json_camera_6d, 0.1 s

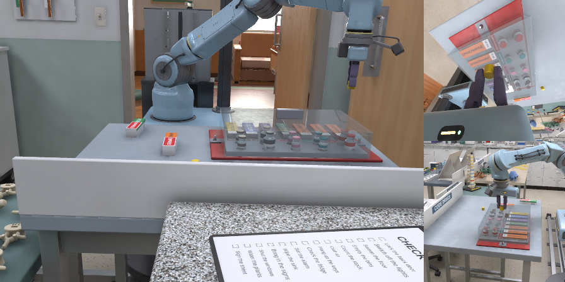R 349 -148 1008, -3 95 30, -16 29 -94, 17. Base. Camera 1189, 3 -95 -30
{"arm": {"position": [0.349, -0.148, 1.008], "rotation": [0.986, 0.078, -0.145, -0.162, 0.293, -0.942], "gripper": 0.017}, "base": [0.000, 0.000, 0.000]}

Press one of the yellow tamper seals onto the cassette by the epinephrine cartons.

{"arm": {"position": [0.379, -0.111, 1.030], "rotation": [0.992, 0.066, -0.104, -0.119, 0.295, -0.948], "gripper": 0.013}, "base": [0.000, 0.000, 0.000]}
